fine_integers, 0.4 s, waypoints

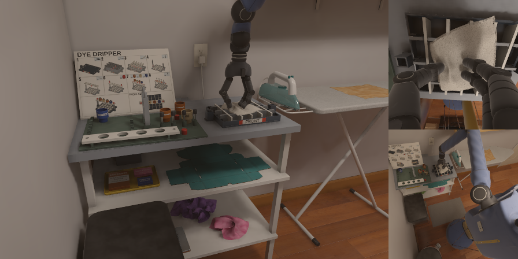R 56 -969 65, 0 0 -100, -100 8 0, 35, tips 0 -30 177, 15 28 178, -15 28 178. Base. Camera 619 -34 402, -34 -86 -39, -93 37 0
5552,-96906,6526,-21212,23090,1,3549,0,-2985,17655,1517,2836,17820,-1517,2793,17817,0,0,0

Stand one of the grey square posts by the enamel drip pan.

5589,-96940,6863,-21212,23089,1,3382,0,-2957,17635,1517,2735,17801,-1517,2761,17778,2,-1,1
